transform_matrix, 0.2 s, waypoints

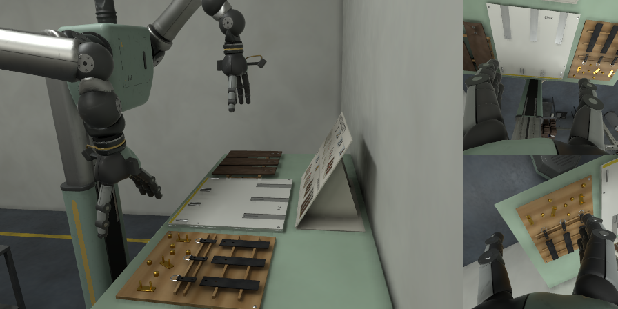R 325 -508 189, -2 21 -98, 30 93 20, 126, tips 0 -75 145, 23 74 147, 0 74 147, -23 74 147. L 482 -57 343, 0 0 -100, 0 -100 0, 126, tips 0 76 145, 23 -74 147, 0 -74 147, -23 -74 147. Base. Camera 718 -1165 505, -22 94 -28, 98 21 -6
right matrix: -0.953 0.302 -0.020 0.325 0.291 0.933 0.214 -0.508 0.083 0.198 -0.977 0.189; gripper: 0.126; thumb: 0.000 -0.075 0.145; index: 0.023 0.074 0.147; middle: 0.000 0.074 0.147; ring: -0.023 0.074 0.147
left matrix: 1.000 0.000 -0.003 0.482 0.000 -1.000 0.002 -0.057 -0.003 -0.002 -1.000 0.343; gripper: 0.126; thumb: 0.000 0.076 0.145; index: 0.023 -0.074 0.147; middle: 0.000 -0.074 0.147; ring: -0.023 -0.074 0.147
base: 0.000 0.000 0.000

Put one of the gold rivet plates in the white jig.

right matrix: -0.964 0.263 -0.038 0.339 0.249 0.944 0.217 -0.472 0.093 0.200 -0.975 0.167
left matrix: 1.000 0.000 -0.001 0.482 0.000 -1.000 0.001 -0.057 -0.001 -0.001 -1.000 0.344
